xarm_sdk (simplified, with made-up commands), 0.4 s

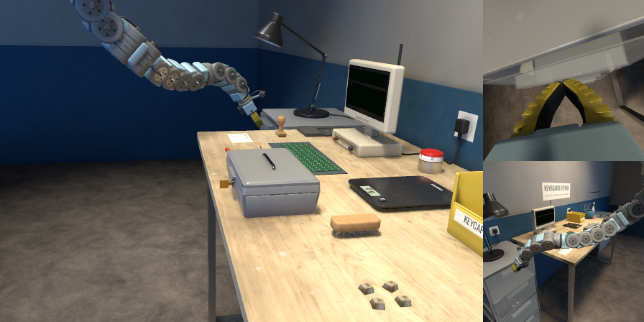R 535 -630 844, 17 -55 -82, -98 -6 -16, 0. Base. Camera -1210 -263 1250, 94 -15 -31, -15 -99 2
arm.set_servo_cartesian([535.3, -630.3, 844.4, -168.6, -33.3, -92.6])
arm.set_gripper_position(0)
base.move(0.0, 0.0, 0.0)

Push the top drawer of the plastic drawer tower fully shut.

arm.set_servo_cartesian([535.0, -648.0, 845.6, -167.9, -33.9, -93.0])
base.move(-0.2, 0.0, 0.0)
